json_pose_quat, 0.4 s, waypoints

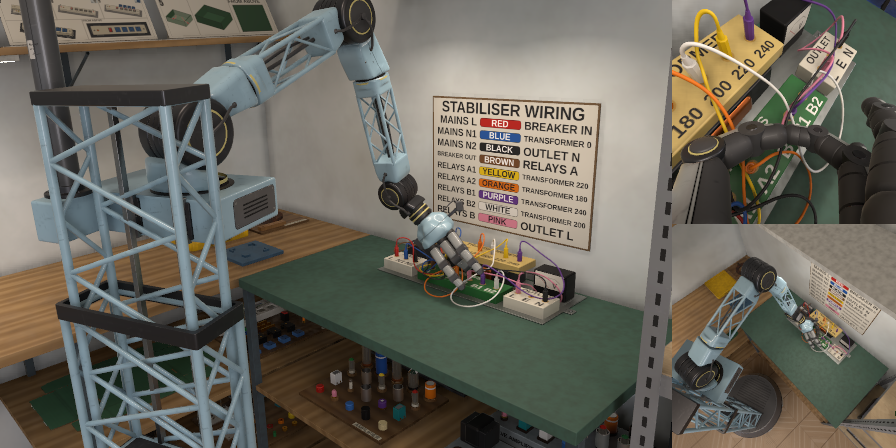R 648 -394 911, 4 -71 -70, -97 -18 13, 0, tips 0 -8 156, 30 95 176, 0 8 161, -30 95 176. Camera -857 -792 1505, 85 45 -29, 45 -89 -5
{"arm": {"position": [0.648, -0.394, 0.911], "rotation": [0.291, 0.725, -0.571, 0.253], "gripper": 0.000, "thumb": [0.000, -0.008, 0.156], "index": [0.030, 0.095, 0.176], "middle": [0.000, 0.008, 0.161], "ring": [-0.030, 0.095, 0.176]}}

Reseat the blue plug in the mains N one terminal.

{"arm": {"position": [0.645, -0.396, 0.905], "rotation": [0.294, 0.725, -0.567, 0.257], "thumb": [0.000, 0.005, 0.148], "index": [0.030, 0.095, 0.175], "middle": [0.000, -0.020, 0.142], "ring": [-0.030, 0.094, 0.176]}}
